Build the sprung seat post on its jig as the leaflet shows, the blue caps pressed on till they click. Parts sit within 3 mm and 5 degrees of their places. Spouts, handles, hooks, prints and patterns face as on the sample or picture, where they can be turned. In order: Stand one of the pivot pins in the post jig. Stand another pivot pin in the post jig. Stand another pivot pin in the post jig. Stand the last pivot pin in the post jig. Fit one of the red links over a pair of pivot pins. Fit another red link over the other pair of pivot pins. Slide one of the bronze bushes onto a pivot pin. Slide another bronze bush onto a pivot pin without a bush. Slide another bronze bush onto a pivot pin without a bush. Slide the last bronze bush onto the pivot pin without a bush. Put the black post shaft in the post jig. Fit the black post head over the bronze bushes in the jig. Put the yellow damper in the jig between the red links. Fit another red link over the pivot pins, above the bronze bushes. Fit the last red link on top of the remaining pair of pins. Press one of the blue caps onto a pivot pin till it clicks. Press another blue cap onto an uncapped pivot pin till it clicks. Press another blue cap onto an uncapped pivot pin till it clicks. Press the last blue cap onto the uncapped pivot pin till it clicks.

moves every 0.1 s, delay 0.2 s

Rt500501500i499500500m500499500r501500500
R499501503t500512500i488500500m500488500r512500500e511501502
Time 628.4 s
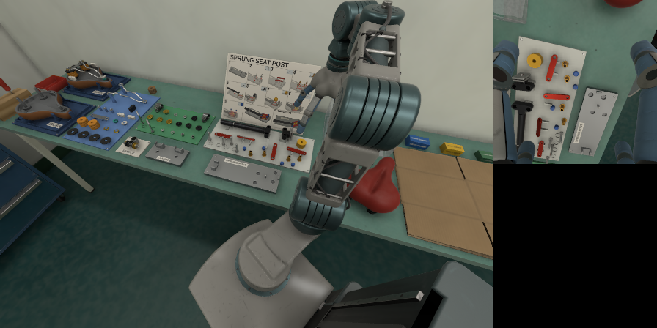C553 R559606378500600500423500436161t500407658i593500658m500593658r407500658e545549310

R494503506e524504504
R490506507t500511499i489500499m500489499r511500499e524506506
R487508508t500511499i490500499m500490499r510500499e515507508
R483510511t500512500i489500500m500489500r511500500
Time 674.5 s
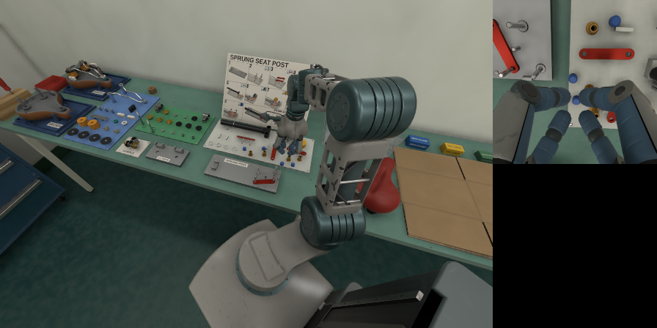C553 R543647384500600499588500547022t500480657i520500657m500520657r480500657e549553320

R521500525500507499500
R511500513501504499500
R503500504
hold
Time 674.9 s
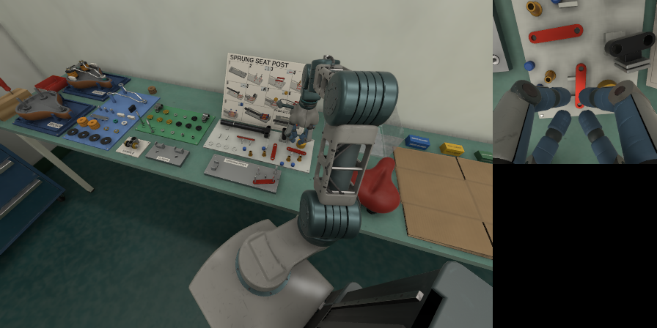C553 R554647396500600499593500536022t500480657i520500657m500520657r480500657e550557329

hold
R500512500t500496500i504500500m500504500r496500500
R500525499
R500534500m500503500
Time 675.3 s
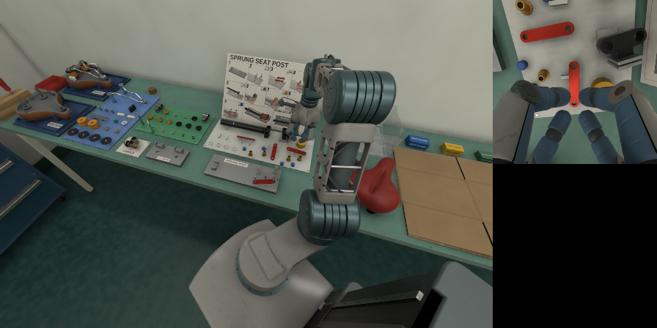C553 R554647397500600500593500536022t500480657i520500657m500520657r480500657e550557330

R500535499
R500528499e503510509
R500518500
R500508500
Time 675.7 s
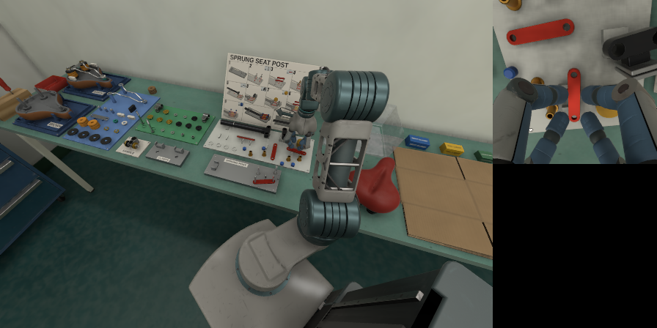C553 R554659397500600500593500536029t500476657i524500657m500524657r476500657e551559334

hold
hold
hold
Rt500505500i495500500m500495500r504500500
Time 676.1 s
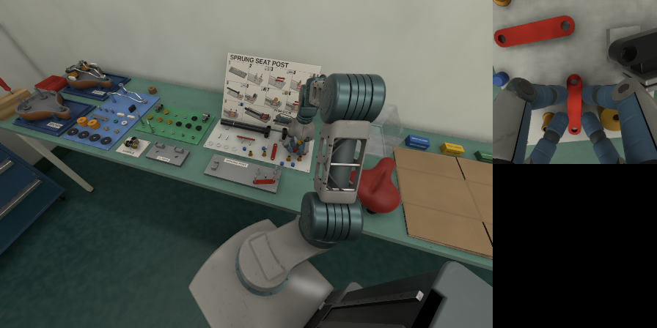C553 R555664397500600500593500536029t500476657i524500657m500524657r476500657e551561335

hold
Rt500505500i495500500m500495500r504500500
Rt500505500i495500500m500495500r505500500
Rt500505500i495500500m500495500
Rt500503500i498500500m500495500r505500500
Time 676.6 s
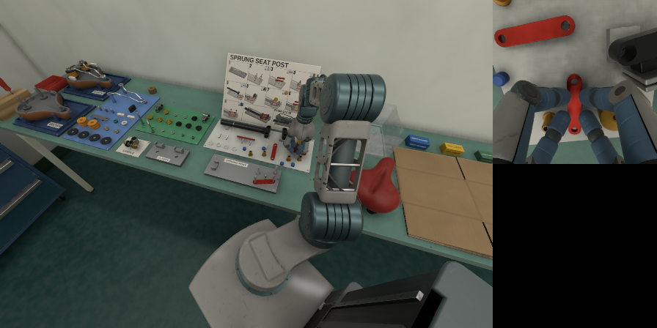C553 R555664397500600500593500536020t500481657i519500657m500519657r480500657e551561335

Rt500503498i496500498m500496498r503500498
Rt500507496i489500494m500489494r510500495
Rt500512493i482500490m500483489r517500490
Rt500513493i481500489m500481489r518500490
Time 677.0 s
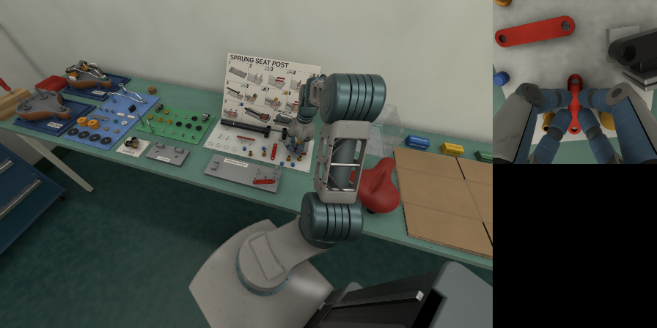C553 R555664397500600500593500536016t500482658i518500658m500517658r482500658e551561335

hold
hold
R498489498500497500500
R494478495500494500500
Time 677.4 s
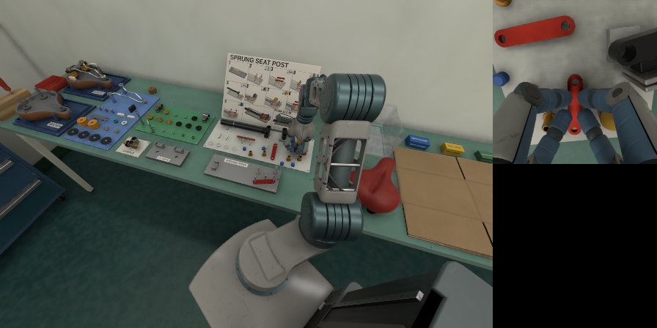C553 R555664397500600500593500536016t500482658i518500658m500517658r482500657e551561335

R485472488500491500500
R476473480499489500500
R468480473499488500500
R465488469499488500500
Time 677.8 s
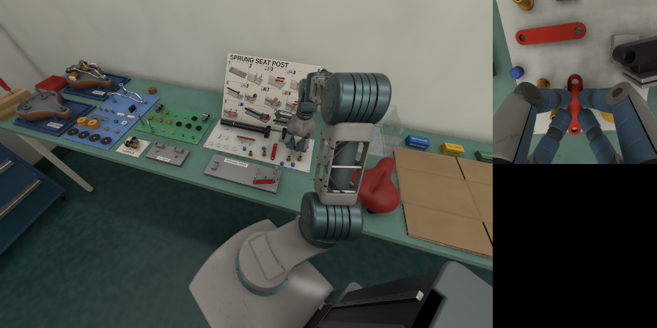C553 R552657394500600501590500543016t500482658i518500658m500517658r482500657e550558330

R464495469500488500500
R463499469500488500500
R463500468499488500500
R464500469499488501500
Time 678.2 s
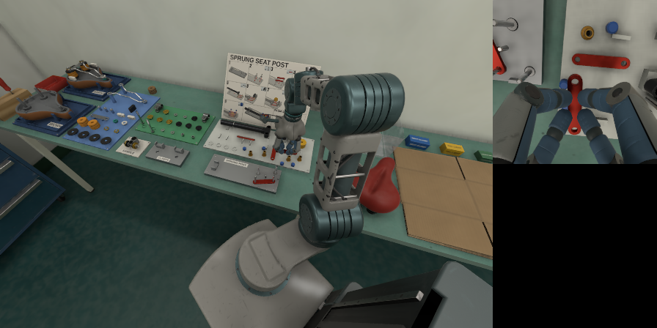C553 R537651382501600501581499558016t500482658i518500658m500517658r482500657e546552318

R470500474499490501500
R478500481499493500500
R488500490499496500500
hold
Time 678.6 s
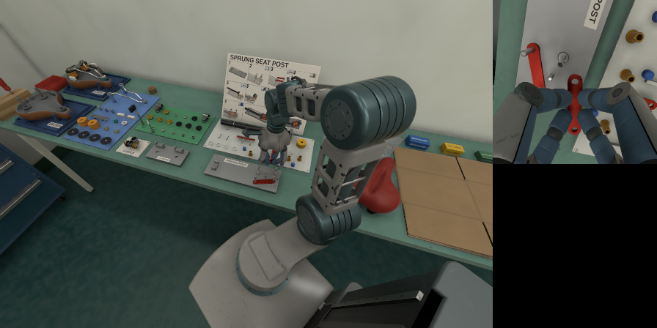C553 R523651369500600501570499571016t500482658i518500658m500517658r482500657e544550310

hold
hold
R500505500
R500510499500499500500
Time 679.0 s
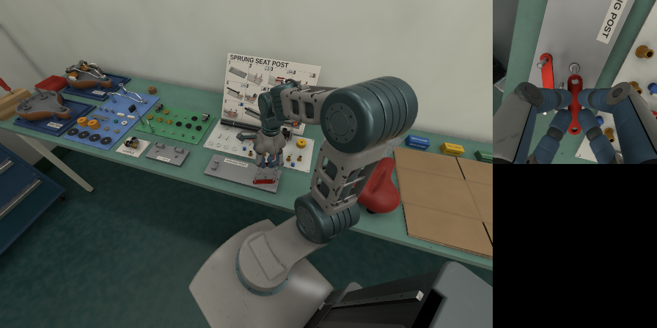C553 R520651367500600500568500574016t500482658i518500658m500517658r482500657e544550309

R500512499
R500513500
R500517500
R500520500
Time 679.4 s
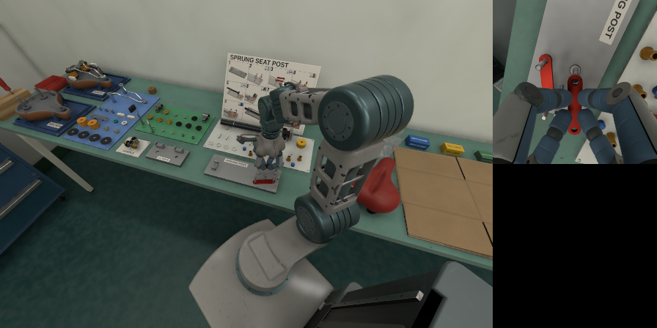C553 R520654366501600500567500574016t500482658i518500658m500517658r482500657e543550311

R500519500e497506509
R500515500
R501508499
hold
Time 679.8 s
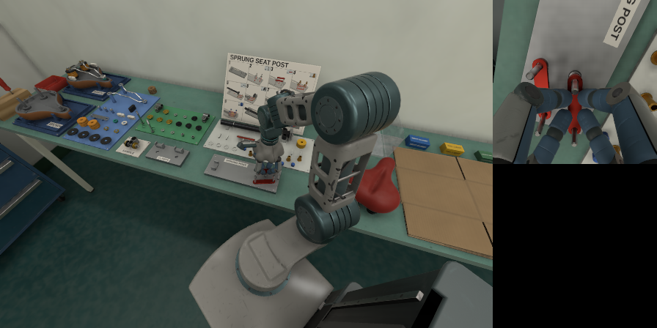C553 R520662366501600500567500574016t500482658i518500658m500517658r482500657e542551315

hold
R500500500
hold
hold
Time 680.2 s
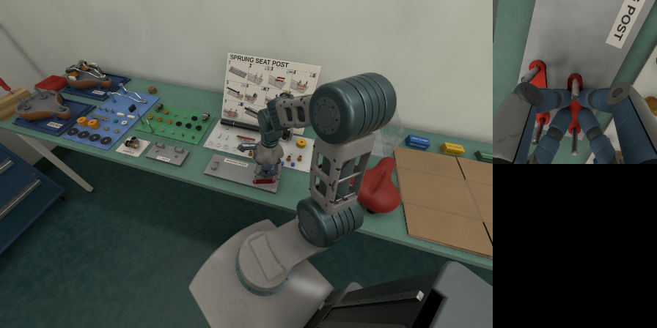C553 R520664367500600500567500574016t500482658i518500658m500517658r482500657e541552316

Ri481500490
Rt500509495i486500492m500486492r514500493
Rt500503498i495500497m500495497r505500497
Rt500498500i501500500m500501500r499500500
R500498500500499500500i502500500m500502500r498500500
R500487501500494500500t500498500m500503500
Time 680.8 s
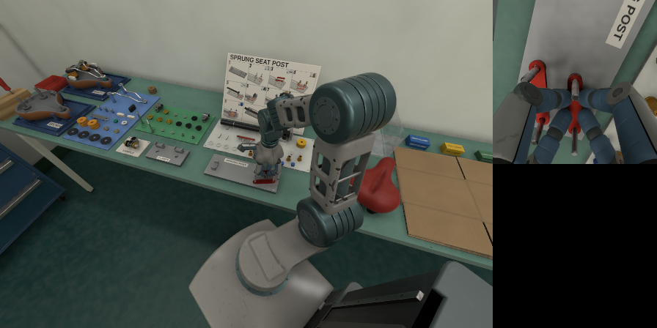C553 R520664366500600500567500574016t500482657i518500657m500518658r482500657e541552316

R499474502500489500500t500499500m500502500
R495465507500486500500
R491464514500483500500
R486475526500482500500
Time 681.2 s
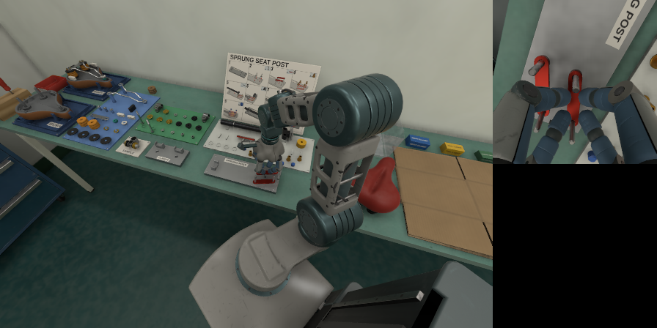C553 R519656367500600500559500581021t500480657i520500657m500520658r480500657e543551312

R481488535499482500500
R477497540499482500500
R477499539500482500500
R480500534501484500500
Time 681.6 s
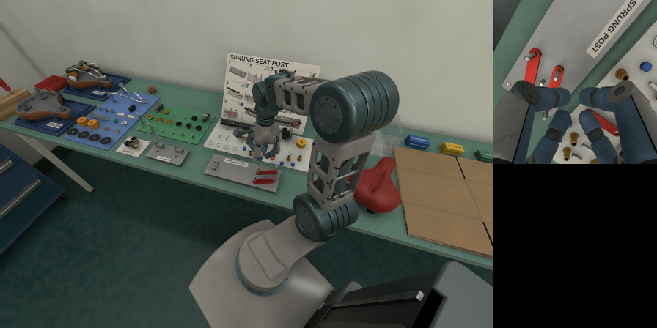C553 R514647377500600500539500592021t500480657i520500657m500520658r480500657e540551317

R484501528501487500500
R491500517501492500500
hold
hold
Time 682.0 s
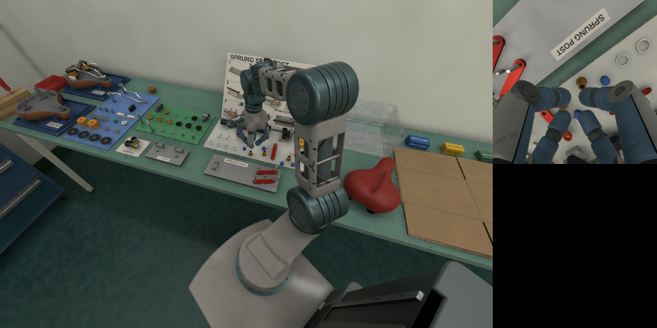C553 R506647391500600499516501599021t500480657i520500657m500520658r480500657e533555331

hold
R500513499
R500525499
R500533500e497510511
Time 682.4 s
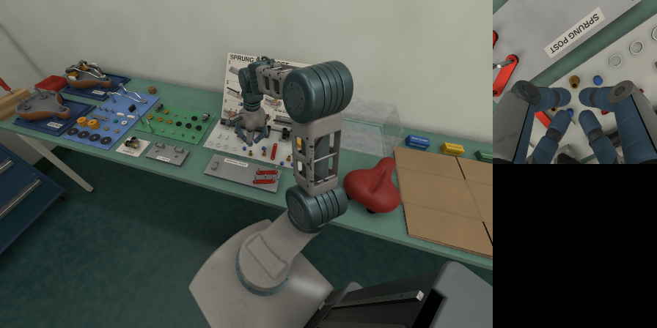C553 R505647393500600500513500599021t500480657i520500657m500520658r480500657e532555332

R500534500
R501528499
R500519500
R500509500
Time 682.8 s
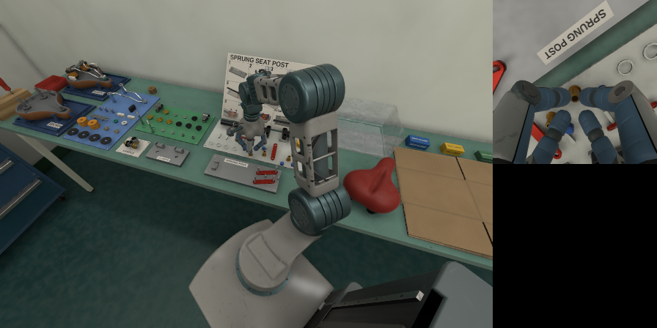C553 R505660393500600500514500599021t500480657i520500657m500520658r480500657e531559336

hold
hold
Rt500505500i495500500m500495500r505500500
hold
Rt500505500i495500500m500495500r505500500
